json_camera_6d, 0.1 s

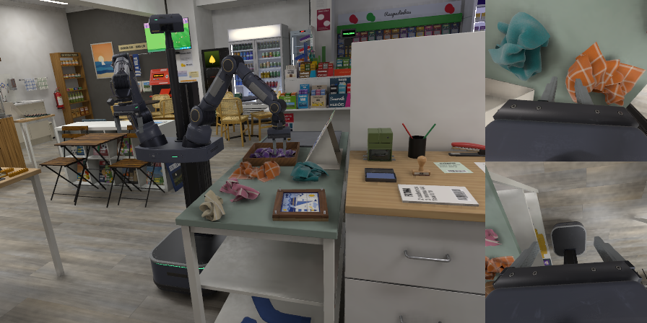R -526 -145 1575, 7 96 29, -95 -2 32, 110. L 185 -50 1674, 8 95 29, -99 4 13, 35. Base. Camera 576, -8 -96 -28
{"right": {"position": [-0.526, -0.145, 1.575], "rotation": [-0.309, 0.296, -0.904, -0.948, -0.021, 0.318], "gripper": 0.110}, "left": {"position": [0.185, -0.050, 1.674], "rotation": [-0.112, 0.295, -0.949, -0.991, 0.040, 0.129], "gripper": 0.035}, "base": [0.000, 0.000, 0.000]}

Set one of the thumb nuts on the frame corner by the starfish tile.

{"right": {"position": [-0.526, -0.144, 1.574], "rotation": [-0.310, 0.295, -0.904, -0.948, -0.021, 0.318], "gripper": 0.110}, "left": {"position": [0.184, -0.049, 1.673], "rotation": [-0.112, 0.295, -0.949, -0.991, 0.040, 0.129], "gripper": 0.035}, "base": [-0.065, -0.005, 0.000]}
